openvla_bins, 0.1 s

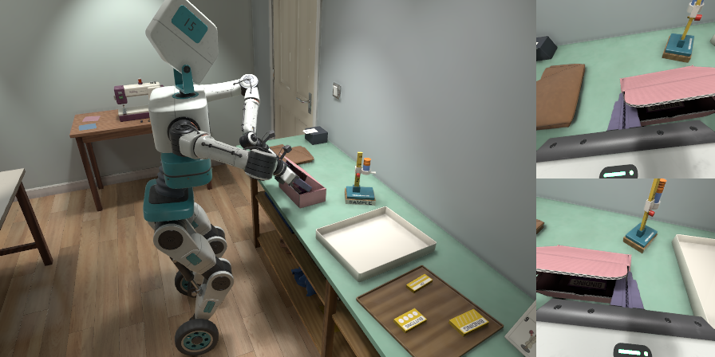R 166 38 1575, 70 43 57, 39 44 -81, 2. L 95 -47 1726, 69 44 57, 38 45 -81, 2. Base. Camera 896, -2 -87 -49

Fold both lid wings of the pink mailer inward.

128 128 128 128 128 128 0 128 126 127 129 127 127 0 128 128 128
